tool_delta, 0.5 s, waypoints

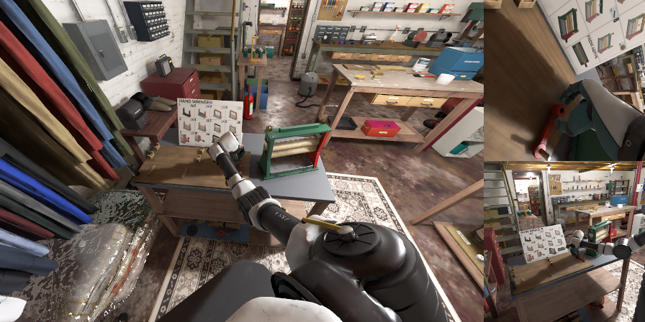R -6 636 617, 32 94 -13, -7 16 98, 38, tips 15 20 124, 24 73 126, 6 73 125, -10 40 66, -21 39 60. Base. Head -35 43. Camera 674, 1 71 70, 100 -2 0

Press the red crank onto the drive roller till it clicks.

R502500506500500500482t500511500i500488500m500489500r500500500l500500500 B500500500 E500500
